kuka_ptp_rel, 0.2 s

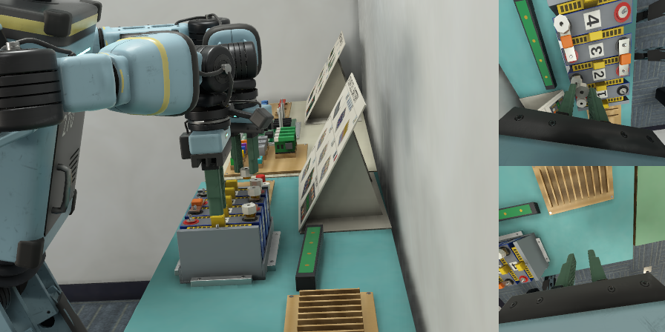R joints 125 70 -110 125 94 -86 -121, 376 -330 208, 0 -2 -100, -10 -99 2, 24. L joints 104 15 -92 99 -92 88 144, 420 6 172, 0 0 -100, -86 51 0, 23. Torso joints 484. Base. Camera 440 -1474 572, -1 97 -26, 100 -1 -9

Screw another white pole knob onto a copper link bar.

R: PTP_REL {A1 0.02, A2 -0.05, A3 0.02, A4 0.00, A5 0.02, A6 -0.02, A7 0.05}
L: PTP_REL {A1 -0.60, A2 -6.02, A3 0.16, A4 -6.03, A5 -0.43, A6 -0.10, A7 11.12}
L: GRIP(17.3)
